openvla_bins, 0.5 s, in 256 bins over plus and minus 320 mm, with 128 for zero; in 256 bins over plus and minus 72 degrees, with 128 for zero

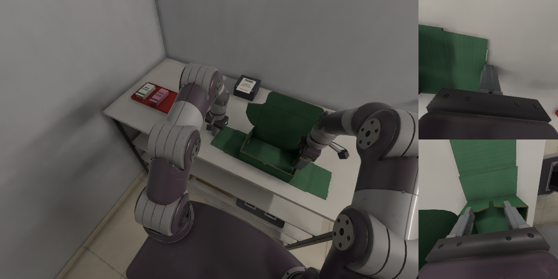R 369 79 731, 1 57 82, -48 72 -50, 67. L 27 -32 893, -6 60 80, -84 -47 29, 0. Base. Head 29 54. Camera 721, 0 -58 -81

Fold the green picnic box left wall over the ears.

128 128 128 128 128 128 183 128 126 125 129 128 127 1 128 128 128 128 128
